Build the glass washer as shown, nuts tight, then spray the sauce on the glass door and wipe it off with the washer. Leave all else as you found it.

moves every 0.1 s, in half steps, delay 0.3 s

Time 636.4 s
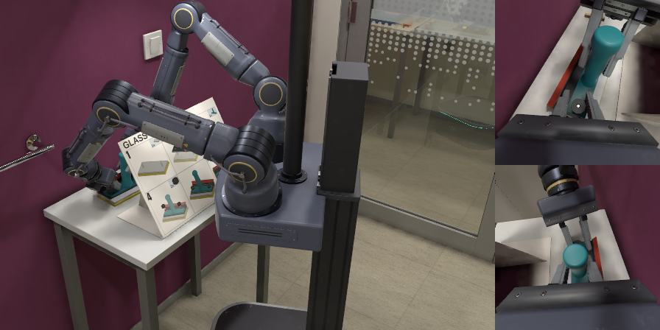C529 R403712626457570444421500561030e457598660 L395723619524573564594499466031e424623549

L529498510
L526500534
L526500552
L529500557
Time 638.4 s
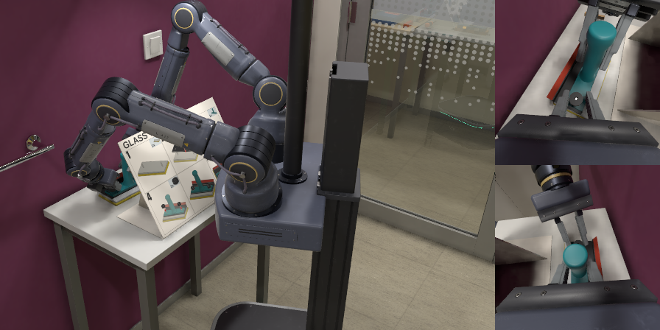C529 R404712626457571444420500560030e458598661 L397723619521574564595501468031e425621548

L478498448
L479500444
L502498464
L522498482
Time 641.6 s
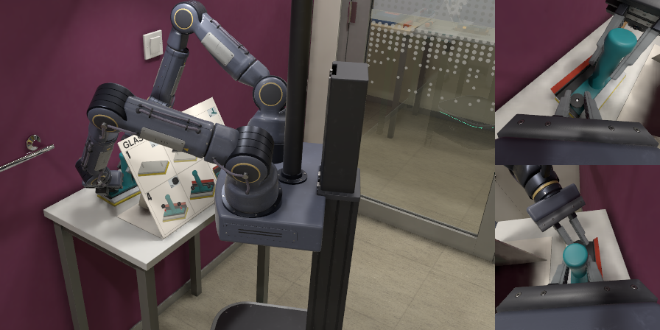C529 R404713626457570443420500560030e457598661 L395723618500569573600500500024e424621538

L506500499500560500500
L506500499500556500500
L504500499500536500500
L504500499500514500510
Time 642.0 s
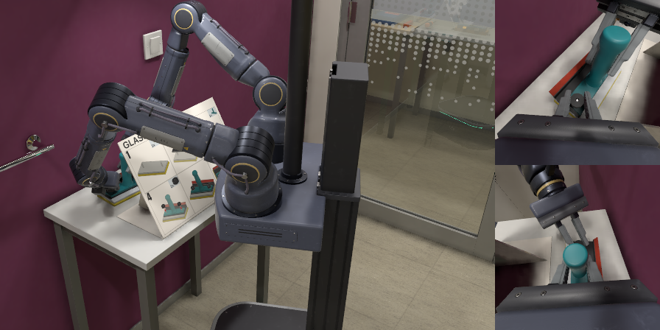C529 R404713626457570444420500561030e457598661 L395723618512568572599500483024e424622542

hold
hold
hold
hold
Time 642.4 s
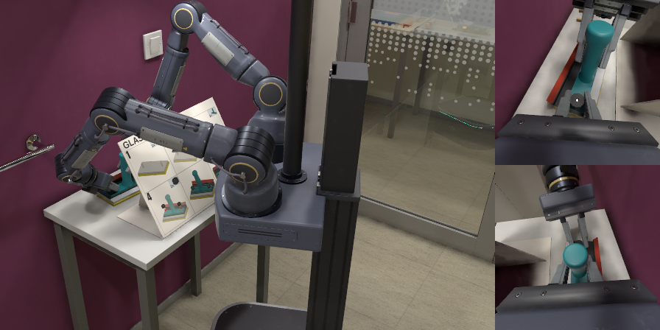C529 R404713626457570444421500561030e458598661 L395723618531568566591500458024e423627548

hold
L500498500
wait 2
L497498497500470500500
L491498496500440500500
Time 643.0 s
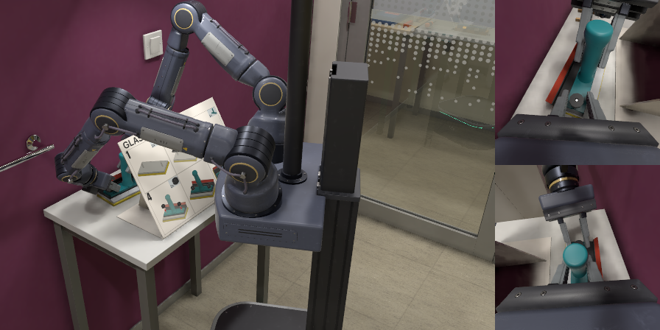C529 R404713626457570444421500561030e457598661 L396723618531568566590500457034e423627548

L491498494500428500500
L495498495500434500466
L499498496500458500500
hold
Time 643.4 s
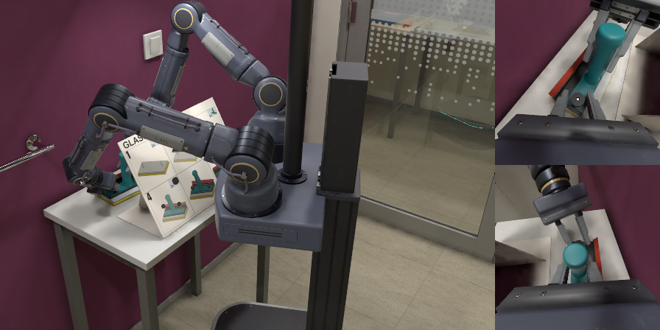C529 R404713626457570444421500561030e457598661 L394723618512568572599500484034e424623543

L502500500
L500500500500498502500
hold
L500500500500504502500
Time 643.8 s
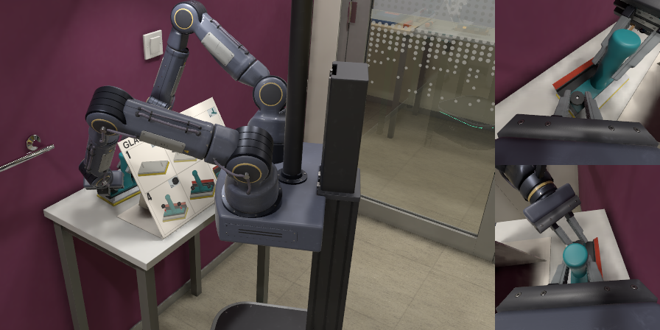C529 R404713626457570444421500561030e457598661 L394723617494568573600499508026e424621534

L500500500500524500500
L502500500500546500500
L504500501500558502500
L504500499500558502500
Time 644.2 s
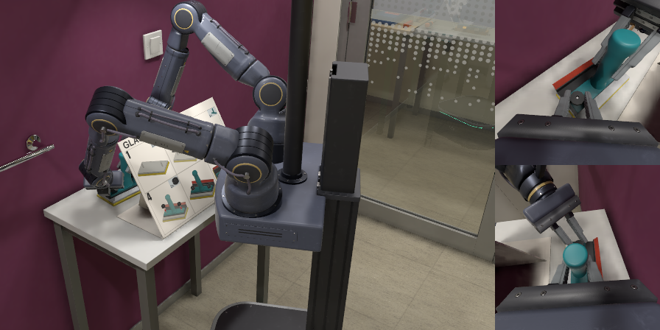C529 R404713626457570444421500561030e457598661 L394723617496568573600499507026e424621534

L505500497500538502500
L503500497500516502510
L502500498500504502508
hold
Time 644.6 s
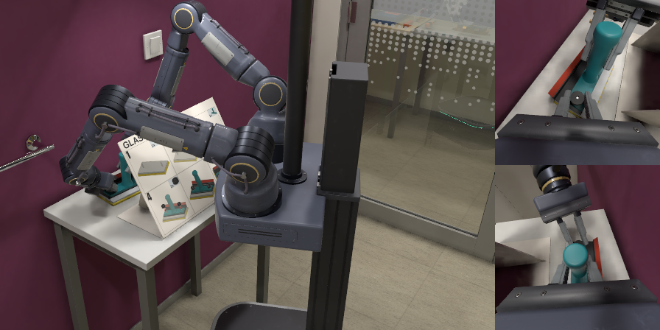C529 R403713626456570444421500562030e458598661 L394723617521568570596499473026e423624544

L502500498500502500500
hold
hold
hold
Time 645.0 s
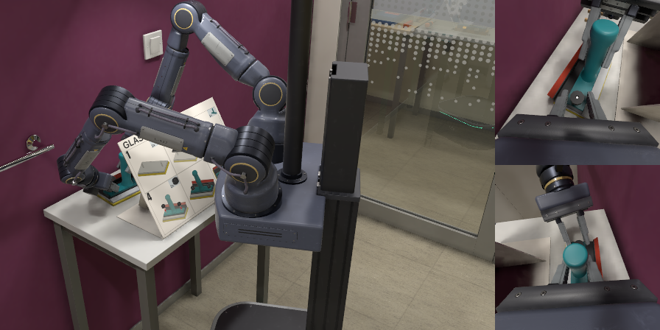C529 R403713626456570444421500561030e457598661 L395723617524568569594500467036e423625545

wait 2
L500498502500486500500
L500498502500474500466
L500498500500480500500
L500498498500492502500
